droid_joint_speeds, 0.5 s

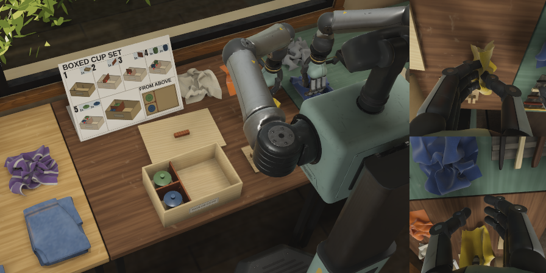R joints 93 41 -114 95 -67 1 -37, 538 -254 126, 0 0 -100, -100 -1 0, 24, tips 0 -22 145, 23 20 147, 0 20 147, -23 20 147. L joints 91 -7 -113 65 -69 11 -106, 553 -73 134, 0 0 -100, 1 -100 0, 0, tips 0 14 145, 23 0 145, 0 -4 148, -23 1 145. Torso joints 787. Base. Camera -526 773 1554, 55 -30 -78, -42 -90 5

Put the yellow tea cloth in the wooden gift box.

[0.00, 0.00, 0.00, 0.00, 0.00, 0.00, 0.00, 0.80, 0.000, 0.000, 0.000, 0.000, 0.000, 0.000, 0.000, 0.000, 0.000, 0.000, 0.000, 0.000, 0.04, 0.02, 0.03, 0.04, -0.03, 0.02, 0.01, 1.00, 0.000, 0.000, 0.000, 0.000, 0.000, 0.000, 0.000, 0.000, 0.000, 0.000, 0.000, 0.000, 0.000, 0.000, 0.000, 0.000]
